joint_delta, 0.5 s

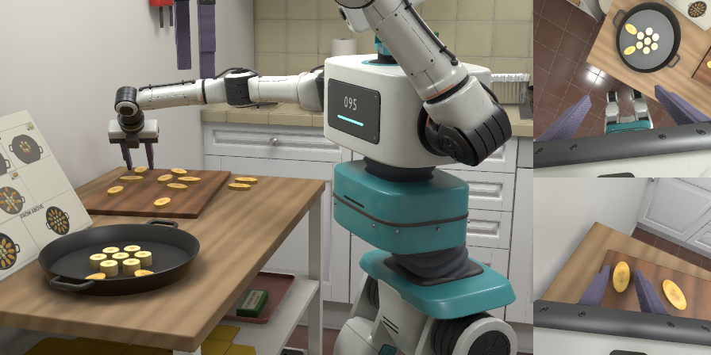R joints 77 70 -83 45 53 -81 90, 378 -819 42, -21 -57 -80, -94 35 0, 49. L joints 148 -13 -135 39 -14 108 -140, 440 -19 405, 0 0 -100, 0 -100 0, 128. Torso joints 344. Base. Camera 804 1228 556, -36 -90 -26, -93 37 -1

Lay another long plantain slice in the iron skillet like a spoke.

R490498501498503508505481 B500500500
